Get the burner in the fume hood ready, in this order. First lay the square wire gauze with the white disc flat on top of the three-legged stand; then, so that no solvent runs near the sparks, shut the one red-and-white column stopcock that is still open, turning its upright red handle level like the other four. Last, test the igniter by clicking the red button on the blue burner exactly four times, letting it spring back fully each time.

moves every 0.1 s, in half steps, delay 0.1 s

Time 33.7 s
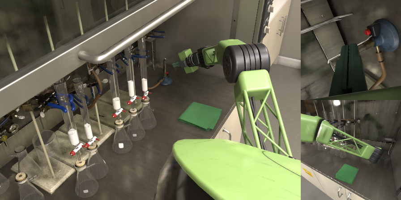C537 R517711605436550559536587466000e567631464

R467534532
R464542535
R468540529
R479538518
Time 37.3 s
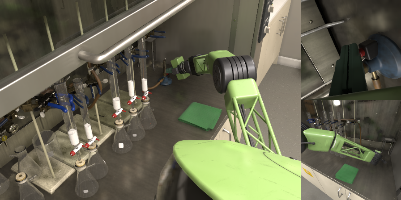C537 R508726614436548560536588467000e561646472

R498516501
R498498501
R498484501
R500476500
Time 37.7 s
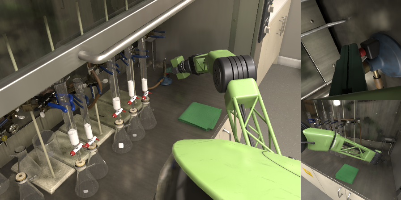C537 R508724614436549559536587467000e562646472

R500480500
R499490498
R498516501
R500532500
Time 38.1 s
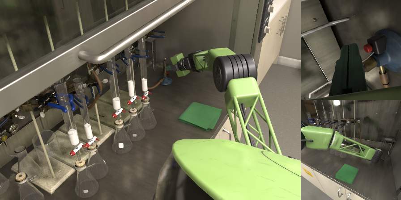C537 R507722614436550559536587466000e561644471

R501542502
R500540500
R500540500
R500534500
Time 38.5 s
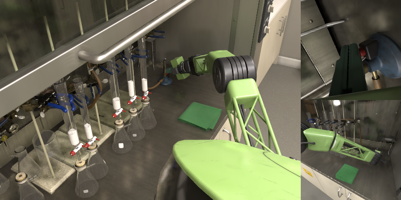C537 R507725614436548560535588467000e561646472

R500520500
R500502500
R502484499
R502474499
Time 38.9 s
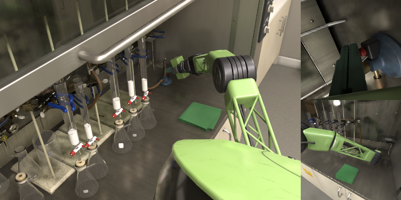C537 R507725614436548560535588467000e561646472

R502478499
hold
hold
hold
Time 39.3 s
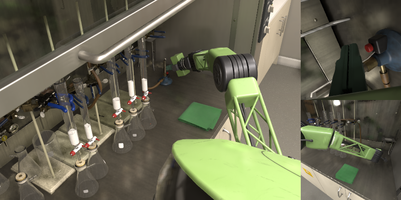C537 R508721614436550559536587466000e562644471

R506494493
R514484486
R529468474
R540458464500500500517
